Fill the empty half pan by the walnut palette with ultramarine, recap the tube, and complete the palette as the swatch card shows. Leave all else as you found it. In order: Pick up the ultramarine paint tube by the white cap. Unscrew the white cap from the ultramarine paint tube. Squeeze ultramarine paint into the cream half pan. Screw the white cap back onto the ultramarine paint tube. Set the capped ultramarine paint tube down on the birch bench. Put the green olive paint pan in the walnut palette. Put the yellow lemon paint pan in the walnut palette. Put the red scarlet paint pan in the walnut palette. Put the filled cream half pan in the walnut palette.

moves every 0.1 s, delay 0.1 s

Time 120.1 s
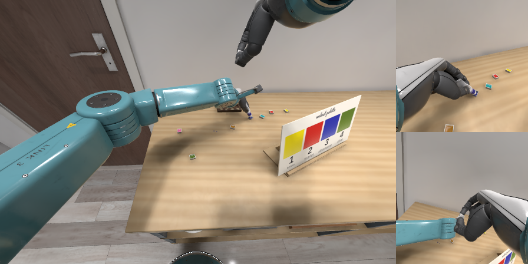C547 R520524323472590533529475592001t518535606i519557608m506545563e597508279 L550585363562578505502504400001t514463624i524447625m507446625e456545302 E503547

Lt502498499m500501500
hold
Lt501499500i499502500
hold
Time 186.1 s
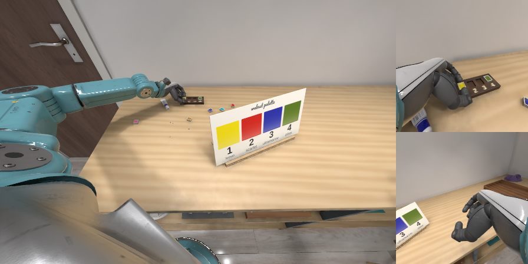C549 R637538270446568550569500573018t516524607i517570608m506544574e617536167 L485597388568573500498501400011t518472606i518436607m506456569e397552316 E534549

L499494499t499504501i500498500
L498492496t499501500i499496500m500500503
L497492493m500500504
L497495494t500499500i499498501m500500504
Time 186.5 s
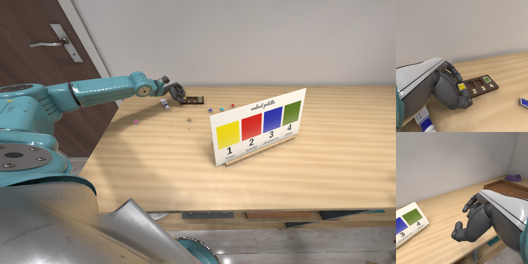C549 R637538270446568550569500573018t516524607i517570608m506544574e617536167 L484594386568573500498501400014t517474607i518433607m506457571e396550315 E534549

Lm500500503
hold
hold
hold
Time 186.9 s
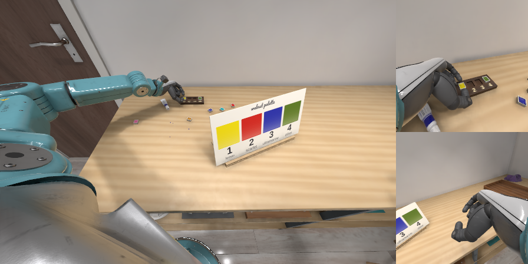C549 R637538270446568550569500573018t516524607i517570608m506544574e617536167 L483594386568573500498501400014t517474607i517433608m506457574e395549314 E534549

hold
hold
L500496500
L500492500
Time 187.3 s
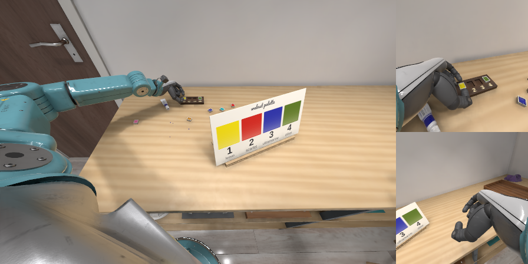C549 R637538270447568550569500573018t516524607i517570608m506544574e617536167 L483594386568573500498501400014t517474607i517433608m506457574e395549315 E534549

L505487499
L512483497t500502500i500498500
L524482495
L535484494e517510513
